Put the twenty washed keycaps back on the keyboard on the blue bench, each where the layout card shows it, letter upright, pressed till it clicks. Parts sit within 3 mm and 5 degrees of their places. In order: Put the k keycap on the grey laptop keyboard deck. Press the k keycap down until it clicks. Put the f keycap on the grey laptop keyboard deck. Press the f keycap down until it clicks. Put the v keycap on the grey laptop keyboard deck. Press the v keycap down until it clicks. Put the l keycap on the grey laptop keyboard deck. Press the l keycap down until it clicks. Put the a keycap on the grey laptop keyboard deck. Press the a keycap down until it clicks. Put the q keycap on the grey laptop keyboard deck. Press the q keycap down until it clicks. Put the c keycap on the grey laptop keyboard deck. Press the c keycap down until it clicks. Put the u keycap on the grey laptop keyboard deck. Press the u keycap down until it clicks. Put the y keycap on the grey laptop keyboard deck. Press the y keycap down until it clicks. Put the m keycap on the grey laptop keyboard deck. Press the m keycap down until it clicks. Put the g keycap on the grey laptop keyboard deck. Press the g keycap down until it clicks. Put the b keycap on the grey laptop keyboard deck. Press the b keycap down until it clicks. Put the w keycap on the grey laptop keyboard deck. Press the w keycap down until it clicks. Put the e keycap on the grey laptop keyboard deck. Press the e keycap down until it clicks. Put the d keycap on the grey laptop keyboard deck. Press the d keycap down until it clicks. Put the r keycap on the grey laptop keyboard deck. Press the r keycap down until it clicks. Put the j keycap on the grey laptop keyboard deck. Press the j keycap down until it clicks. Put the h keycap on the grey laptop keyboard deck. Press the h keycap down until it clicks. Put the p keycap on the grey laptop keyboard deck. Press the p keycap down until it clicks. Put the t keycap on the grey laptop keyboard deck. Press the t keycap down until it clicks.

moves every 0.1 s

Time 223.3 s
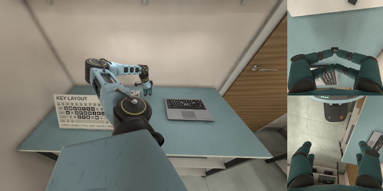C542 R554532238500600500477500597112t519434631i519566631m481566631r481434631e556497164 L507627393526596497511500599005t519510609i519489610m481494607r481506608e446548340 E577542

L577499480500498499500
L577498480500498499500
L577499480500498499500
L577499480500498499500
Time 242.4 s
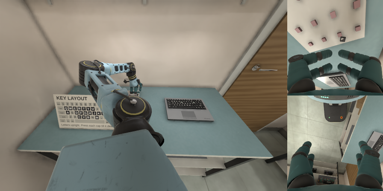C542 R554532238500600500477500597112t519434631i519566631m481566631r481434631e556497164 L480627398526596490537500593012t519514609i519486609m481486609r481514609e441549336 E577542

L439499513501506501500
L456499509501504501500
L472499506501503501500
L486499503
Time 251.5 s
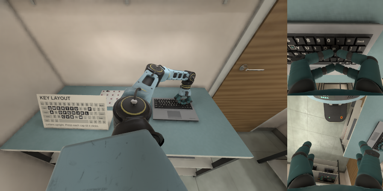C542 R553532238500600500477500597112t519434631i519566631m481566631r481434631e555497164 L569635373499596472600500496005t519510609i519489609m481494608r481506608e506559351 E577542

L499501498t500501500i500499500m500498500r500501500
Lt500504500i500496500m500496500r500504500
Lm500496500r500504500
L499499499t500504500
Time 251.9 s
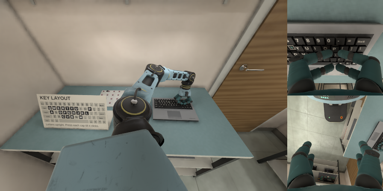C542 R553532238500600500477500597112t519434631i519566631m481566631r481434631e555497164 L569635373499596473600500496010t519513609i519487609m481490608r481509608e506559351 E577542

Lr500502500
Li500498501
Lt500502501
L499497499i500498501
L499494499t500496500i500504500m500504501r500496501
L499494498t500495500
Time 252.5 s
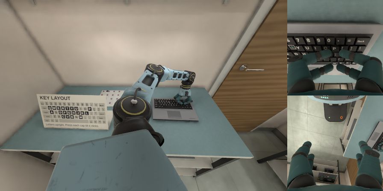C542 R553532238500600500477500597112t519434631i519566631m481566631r481434631e555497164 L569634373499596473600500496014t519515610i519485609m481489608r481510608e506559351 E577542

Lt500495500i500505500r500496501
Lt500495500i500505500m500504501r500496500
Lt500495500i500505500m500504501
Lt500495500i500505500
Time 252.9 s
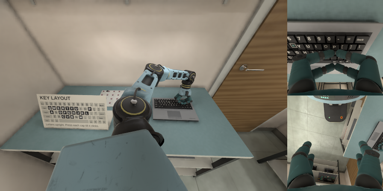C542 R553532238500600500477500597112t519434631i519566631m481566631r481434631e555497164 L569633373499596472600500496000t519508609i519492609m481493610r481506610e505558351 E577542

Lt500498499i500502499m500503498r500497498
Lt500496496i500507495m500508494r500491494
Lt500498498i500503498m500504497r500495497
L499500499
L499501499m500503498r500497498
L499503499i500502499
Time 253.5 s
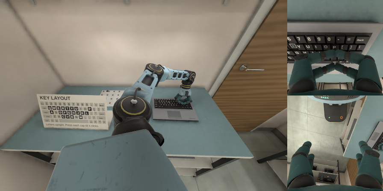C542 R553532238500600500477500597112t519434631i519566631m481566631r481434631e555497164 L569634373499596472600500496000t519506609i519494609m481494610r481506610e505558351 E577542

L499504498t500499499
L499506498m500502497
L499508499i500501498r500497497
Lt500497497i500505496m500507494r500493494
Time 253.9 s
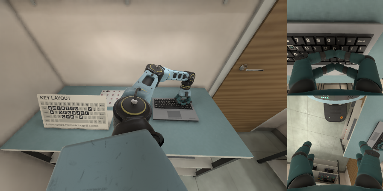C542 R553532238500600500477500597112t519434631i519566631m481566631r481434631e556497165 L569635373500596473600499496000t519506608i519494608m481493609r481506610e506559351 E577542

Lt500494496i500509493m500511491r500489491
L499505499t500494496i500510493m500512490r500488490
Lt500494497i500510494m500512491
hold
L498502499i500510495r500488491
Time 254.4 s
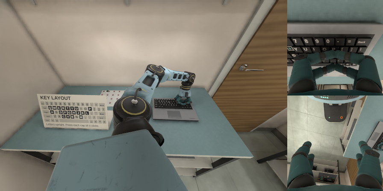C542 R554532239500600500477500597112t519434631i519566631m481566631r481434631e556497165 L569636373500596473600499496000t519505606i519495606m481495608r481505609e507559351 E577542

L498494499
L498486499i500509495
L495478500499496500500t500497499i500505497m500507494r500493494
L489475502500489500500t500504500i500497499m500499498r500502498
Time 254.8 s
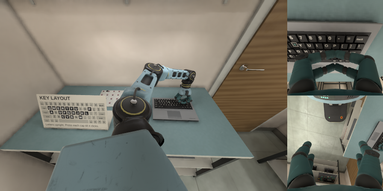C542 R553532238500600499477500597112t519434631i519566631m481566631r481434631e555497164 L568631373500596473600500499000t519506608i519495608m481494609r481505609e504558351 E577542

L477479507500476500500t500508501i500492501m500492500r500508500
L464485511499464500500t500508501i500492501r500509500
L451492517499450500500r500507501
L442496522499441500500
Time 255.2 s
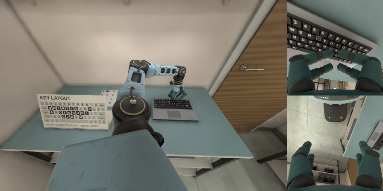C542 R553532238500600500477500597112t519434631i519566631m481566631r481434631e555497164 L556627378512596476590499544011t519514609i519487609m481487609r481513609e488555354 E577542

L436498525499436500500
L434499527499434500500
L432499528499434500500e437490481
L430499530499434500500e444491477
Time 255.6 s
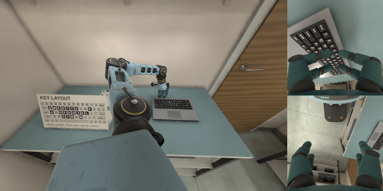C542 R554532238500600500477500597112t519434631i519566631m481566631r481434631e556497164 L533626388526596492530499595012t519514609i519486609m481487609r481514609e463551349 E577542

L428499530499434500500e449490474
L425499530499433500500e458489475
L423499530500433500500
L422499529500433500500
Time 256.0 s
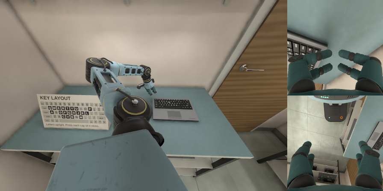C542 R554532238500600500477500597112t519434631i519566631m481566631r481434631e556497164 L507627400524596513451500587012t519514609i519486609m481487609r481514609e447547340 E577542

L420499528500434500500e480485482
L418499527500434500500e485487485
L417499525500434500500e490489489
L416499523500433501500e496490494
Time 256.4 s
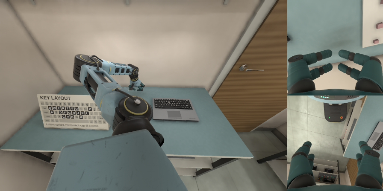C542 R554532238500600500477500597112t519434631i519566631m481566631r481434631e556497164 L478627410508596526403501525012t519514609i519486609m481487609r481514609e440542334 E577542

L415499520500433501500
L415500518500433501500
L416500516500433501500
L418499514500434501500e513511514
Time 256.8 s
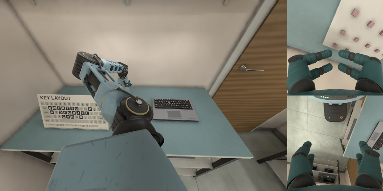C542 R554532238500600500477500597112t519434631i519566631m481566631r481434631e556497164 L447627416486596523415501447012t519514609i519486609m481486609r481514609e442540335 E577542

L427499512500440501500
L438499509500449501500
L457499505500463501500
L473498503501476501500
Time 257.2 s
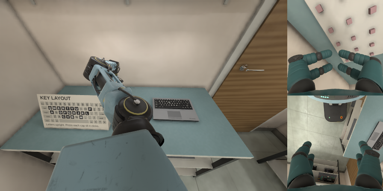C542 R554532238500600500477500597112t519434631i519566631m481566631r481434631e556497164 L426627418476596511459500409012t519514609i519486609m481486609r481514609e447546340 E577542

L488498501501488501500
hold
L500499499500499501500
hold
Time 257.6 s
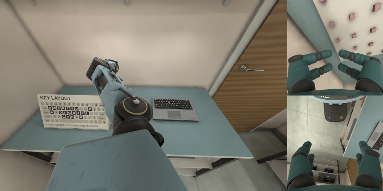C542 R554532238500600500477500597112t519434631i519566631m481566631r481434631e556497164 L424627419474596510465500406012t519514609i519486609m481486609r481514609e449548342 E577542

hold
B499500500
B490502500
B476506500
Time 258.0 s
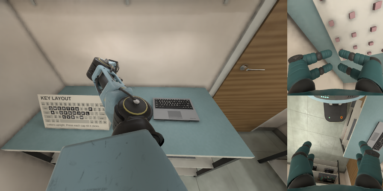C542 R554533238499600500477500597112t519434631i519566631m481566631r481434631e555497164 L424626419473596510465500406012t519514609i519486609m481486609r481514609e448548342 E577542

B464509499
L493501499 B461509499
B467508500
B482504500
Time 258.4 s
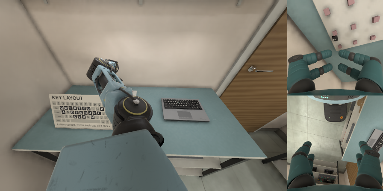C542 R554532238501600500477501597112t519434631i519566631m481566631r481434631e560497164 L426627419475596510465500406012t519514609i519486609m481486609r481514609e453548342 E577542

hold
hold
hold
hold
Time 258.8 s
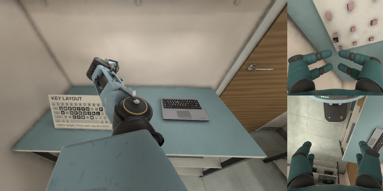C542 R554532238499600500477500597112t519434631i519566631m481566631r481434631e555497164 L424626419474596510465500406012t519514609i519486609m481486609r481514609e447548342 E577542

hold
hold
hold
hold
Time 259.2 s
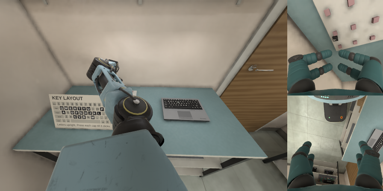C542 R554532238500600500477500597112t519434631i519566631m481566631r481434631e556497164 L424627419474596510465500406012t519514609i519486609m481486609r481514609e449548342 E577542

L501499498500498500500
L500501498500496500500
L499505497500490500500
L499509497500486500500
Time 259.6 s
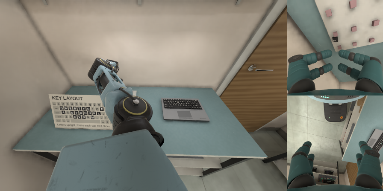C542 R554532238500600500477500597112t519434631i519566631m481566631r481434631e556497164 L424628419473596508472500404012t519514609i519486609m481486609r481514609e450549343 E577542

L500511496500487500500
L500511497500491500500
L500509498
L500507498
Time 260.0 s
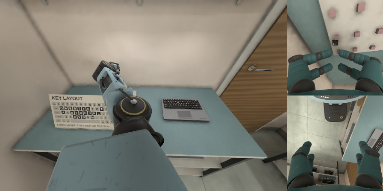C542 R554532238500600500477500597112t519434631i519566631m481566631r481434631e556497164 L424632418473596505482500402012t519514609i519486609m481486609r481514609e453553344 E577542

L501504498
hold
L500500499
hold
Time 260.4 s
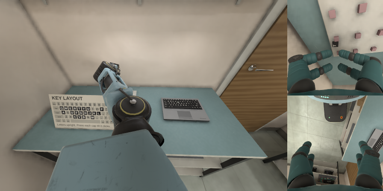C542 R554532238500600500477500597112t519434631i519566631m481566631r481434631e556497164 L424633418473596505482500402012t519514609i519486609m481486609r481514609e454554345 E577542

hold
hold
L499508497500499500500
L498515497500498500500
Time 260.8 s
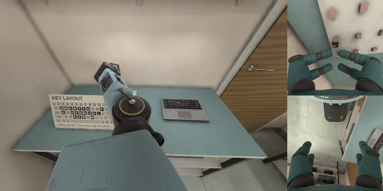C542 R554532238500600500477500597112t519434631i519566631m481566631r481434631e556497164 L424635418473596504483500401012t519514609i519486609m481486609r481514609e454554345 E577542

L498517498
L499513500
L500507499
Lt500495500i500505500m500505500r500495500
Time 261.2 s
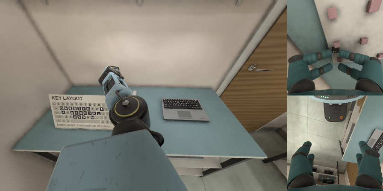C542 R554532238500600500477500597112t519434631i519566631m481566631r481434631e556497164 L424640418473596504484500401012t519514609i519486609m481487609r481514609e457560346 E577542

hold
L500499498501500500500t500495500r500495500e496502498
Lt500501500i500499500m500505500r500495500
Lm500505501r500495500
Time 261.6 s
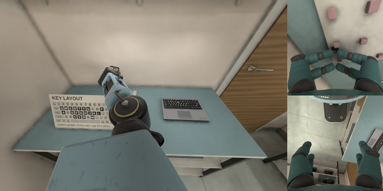C542 R554532238500600500477500597112t519434631i519566631m481566631r481434631e556497164 L424639418473596505484500401006t519511609i519489609m481492609r481508609e456560346 E577542

Lt500499500i500501500m500502501r500497500
Lt500497499i500503499m500501499r500499498
L500499498t500496498i500505498m500502496r500498496
Lt500496498m500503496r500497496
Li500506497r500496497
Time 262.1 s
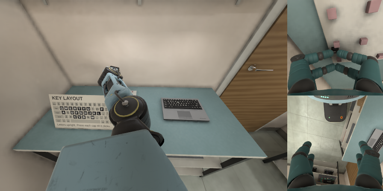C542 R554532238500600500477500597112t519434631i519566631m481566631r481434631e556497164 L424640418473596505484500401006t519510609i519489609m481494607r481507608e456560345 E577542

hold
hold
L500495498
L500491498
L503485498500504500500i500505497m500502499r500498499
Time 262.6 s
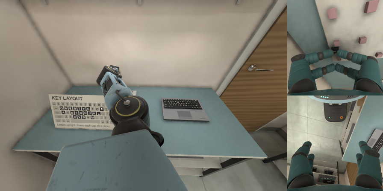C542 R554532238500600500477500597112t519434631i519566631m481566631r481434631e556497164 L424638418473596505484500401006t519510609i519489609m481494607r481506608e455559345 E577542

L508480497500511500500t500498499i500504498m500501500r500499500
L519477496500524500500m500500501
L531476496500537500500m500501500
L544477496500551500500t500497498i500504497m500501499e474469478
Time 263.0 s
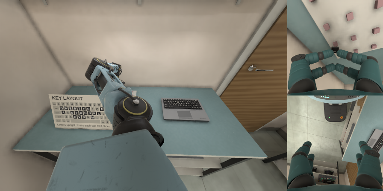C542 R554532238500600499477500597112t519434631i519566631m481566631r481434631e556497164 L431631417475596513454500411005t519511609i519489610m481493609r481507608e448548341 E577542

L553481494500561500500i500505497m500502498r500498498e476476478
L559488492500567500500i500505496e479486480
L561494490500568499500t500496498i500506496m500503498r500497498e483496484
L563498488500569499500r500497498e486504487
